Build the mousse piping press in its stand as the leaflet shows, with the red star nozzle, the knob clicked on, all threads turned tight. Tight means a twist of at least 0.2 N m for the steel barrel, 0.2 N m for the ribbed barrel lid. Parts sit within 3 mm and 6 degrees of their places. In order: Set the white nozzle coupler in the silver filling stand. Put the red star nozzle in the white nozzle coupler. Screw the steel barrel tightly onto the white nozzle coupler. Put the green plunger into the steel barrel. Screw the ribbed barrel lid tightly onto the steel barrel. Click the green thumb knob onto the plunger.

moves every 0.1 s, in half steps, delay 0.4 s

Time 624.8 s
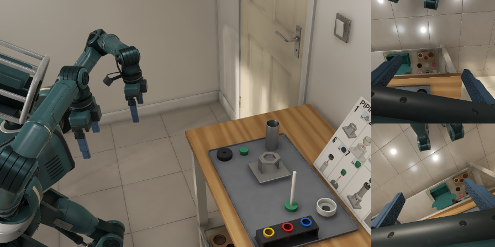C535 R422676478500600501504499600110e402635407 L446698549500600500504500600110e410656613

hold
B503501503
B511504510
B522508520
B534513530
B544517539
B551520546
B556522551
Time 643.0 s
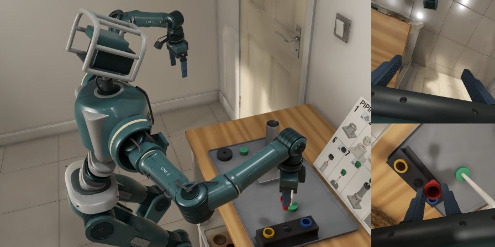C535 R561723460501600500518500598030e496687426 L482698622500600500460500592110e421656663

R498486612500472500500
R498486612502474499500
R498488612502474499500
R499490606501472502500e540470568
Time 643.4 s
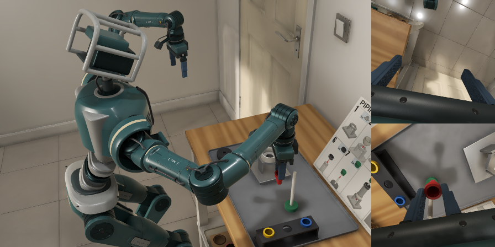C535 R561720484500600499497501600030e505680434 L482698622500600500460500592110e421656663

R501494597501472502500
R501502575502472499500
R500512552502474499500
R499510527
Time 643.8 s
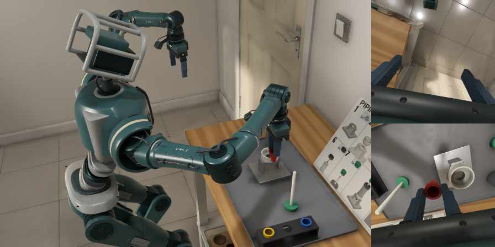C535 R560717508500600499478501597030e515674446 L482698622500600500460500592110e421656663

R499504508500496500500
hold
hold
R503520497
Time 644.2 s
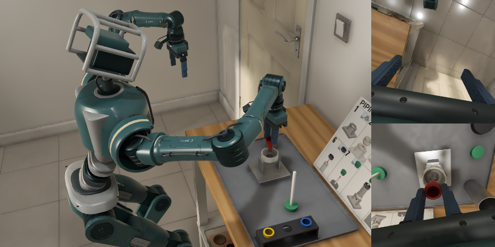C535 R560718522500600500459500591030e521671458 L482698622500600500460500592110e421656663

R503542495
R502554496
R500550497
R502540499
R500530500
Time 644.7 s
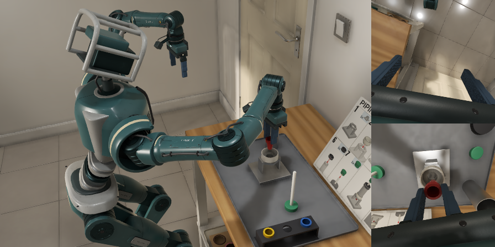C535 R560720523500600500459500591030e522672459 L482698622500600500460500592110e421656663

R500516500
R500506500
hold
hold
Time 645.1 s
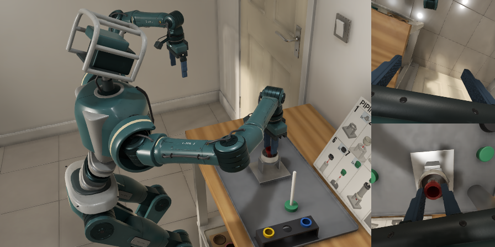C535 R560730522500600500459500591030e522676457 L482698622500600500460500592110e421656663

R500500500500498500539
hold
R500500500
hold
hold
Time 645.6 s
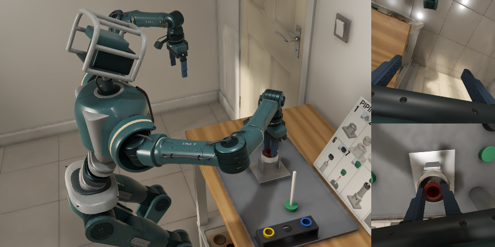C535 R560732522500600500459500591030e522677457 L482698622500600500460500592110e421656663

hold
hold
hold
hold
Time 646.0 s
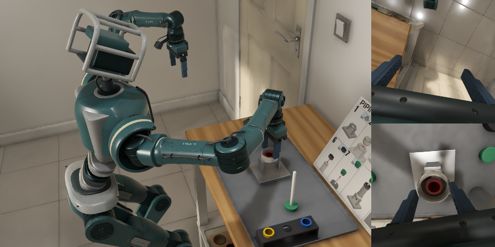C535 R560732522500600500458500591062e522677457 L482698622500600500460500592110e421656663

hold
R500490503
R501476504500498500500
R503466516500496500500e503480516
R507466533500494500500e510478533
R514472556500494500500e517480554
R520476575500494500500e521482574
